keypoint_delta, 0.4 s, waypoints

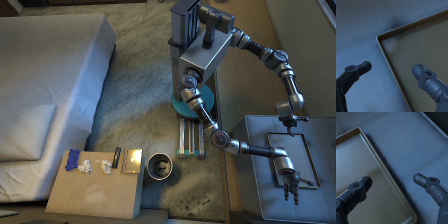R 675 1037 0, 59 72 -37, -53 0 -85, 59, tips 0 -38 145, 23 99 132, 0 39 146, -23 99 133. L 774 1035 333, 60 71 -37, -53 0 -85, 59, tips 0 39 145, 23 -93 137, 0 -38 147, -23 -100 131. Base. Camera 1117, -6 90 43, 100 7 0

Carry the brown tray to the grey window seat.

R455435524503500507497500497t500496500i500503498m500502500r500504496 L455435525496500494504500506t500504500i500495496m500497500r500497499 B500500500
